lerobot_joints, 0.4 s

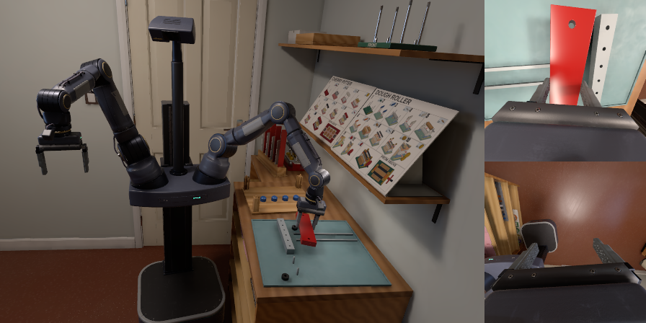R joints -11 1 -29 93 -19 81 -16, 363 -399 349, 0 0 -100, 0 -100 0, 110. L joints 34 40 -5 83 -12 50 -50, 436 483 66, -4 -10 -99, -34 -93 11, 58. Torso joints 575. Base. Camera 1384 -135 772, -88 29 -37, 29 95 7
{"right_j1.pos": -10.9, "right_j2.pos": 0.9, "right_j3.pos": -28.7, "right_j4.pos": 92.8, "right_j5.pos": -18.9, "right_j6.pos": 80.6, "right_j7.pos": -15.6, "right_grip.pos": 100, "left_j1.pos": 34.3, "left_j2.pos": 40.4, "left_j3.pos": -4.7, "left_j4.pos": 82.7, "left_j5.pos": -12.3, "left_j6.pos": 50.4, "left_j7.pos": -50.0, "left_grip.pos": 52, "t1.pos": 575.1, "forward.pos": 0.0, "left.pos": 0.0, "turn_left.pos": 0.0}

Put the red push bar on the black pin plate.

{"right_j1.pos": -10.9, "right_j2.pos": 0.9, "right_j3.pos": -28.7, "right_j4.pos": 92.8, "right_j5.pos": -18.8, "right_j6.pos": 80.6, "right_j7.pos": -15.7, "right_grip.pos": 100, "left_j1.pos": 30.1, "left_j2.pos": 31.8, "left_j3.pos": -7.8, "left_j4.pos": 92.6, "left_j5.pos": -16.5, "left_j6.pos": 44.8, "left_j7.pos": -45.7, "left_grip.pos": 40, "t1.pos": 575.2, "forward.pos": -0.1, "left.pos": 0.1, "turn_left.pos": 0.0}
